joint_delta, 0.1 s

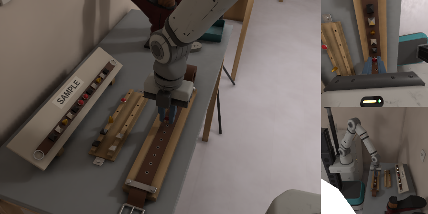R joints 35 26 119 0 34 60, 431 -262 52, 1 -1 -100, -100 10 -1, 15. Torso joints 403. Camera 329 241 586, 17 -70 -70, -97 -24 1

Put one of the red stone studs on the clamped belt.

R500510506500486500485
